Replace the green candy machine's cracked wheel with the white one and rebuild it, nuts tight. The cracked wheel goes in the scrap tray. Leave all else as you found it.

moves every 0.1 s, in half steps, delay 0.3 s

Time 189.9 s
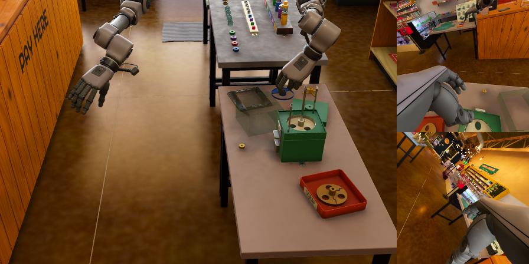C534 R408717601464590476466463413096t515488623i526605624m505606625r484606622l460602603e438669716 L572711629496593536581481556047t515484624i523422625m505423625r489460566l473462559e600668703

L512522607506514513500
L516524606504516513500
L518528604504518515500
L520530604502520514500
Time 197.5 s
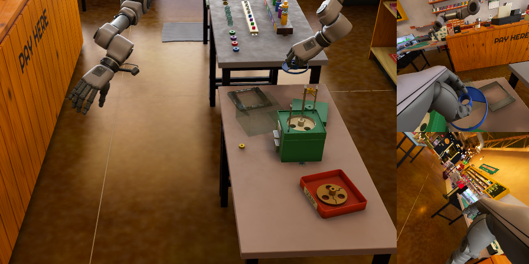C534 R408717601464590476466463413096t515488623i526605624m505606625r484606622l460602603e438669716 L590720684487591539594499533024t515472624i522433626m505433625r488457556l472460551e643629731

L503464403500470500500
L501470401500472500500
L501478401498476500500
L500492407498480500500
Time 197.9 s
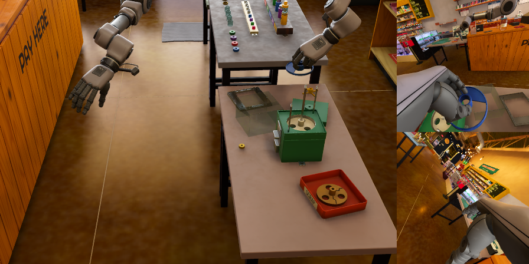C534 R408717601464590476466463413096t515488623i526605624m505606625r484606622l460602603e438669716 L590710663477591534583500555024t515472624i522433626m505433625r488457556l472460551e644625723

L501506417500484500500
L500518445500488500500
L500524474
L501516494498498498500
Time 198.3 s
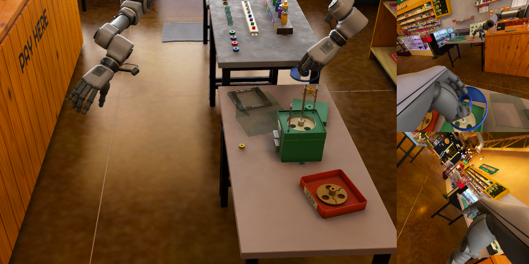C534 R408717601464590476466463413096t515488623i526605624m505606625r484606622l460602603e438669716 L590705641471591530572500569024t515472624i522433626m505433625r488457556l472460551e637639719

hold
L500500500
hold
hold
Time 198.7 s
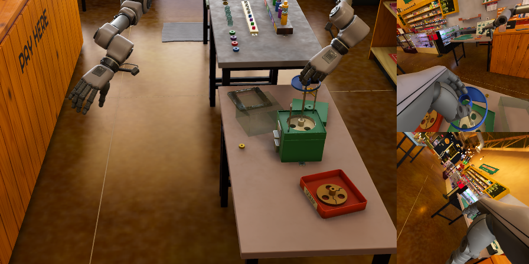C534 R408717601464590476466463413096t515488623i526605624m505606625r484606622l460602603e438669716 L590709634470591528568500573024t515472624i522433626m505433625r488457556l472460551e629649715

L504504503493498505500
L508508503486496510500
L508512503
L502516500497500504500
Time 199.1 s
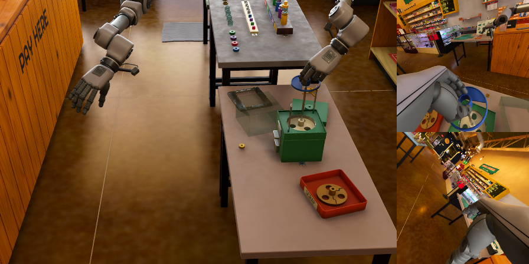C534 R408717601464590476466463413096t515488623i526605624m505606625r484606622l460602603e438669716 L590709633470591527568501574024t515472624i522433626m505433625r488457556l472460551e630649716

L498516500
L500512502
hold
L500502500
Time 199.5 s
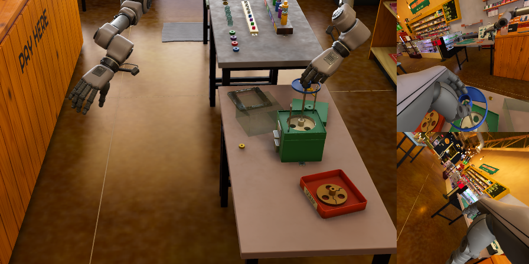C534 R408717601464590476466463413096t515488623i526605624m505606625r484606622l460602603e438669716 L590712634465591522566508574024t515472624i522433626m505433625r488457556l472460551e631648717

hold
hold
hold
L500514498
L500532500
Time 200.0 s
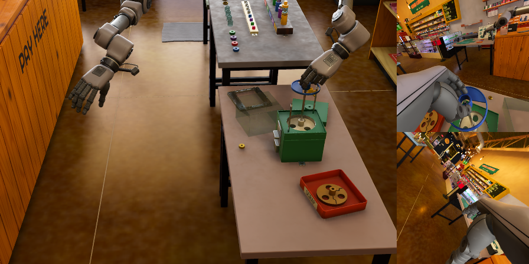C534 R408717601464590476466463413096t515488623i526605624m505606625r484606622l460602603e438669716 L590713634465591522567508574024t515472624i522433626m505433625r488457556l472460551e630649717

L498558500
L500582500
L500594500
L500594500
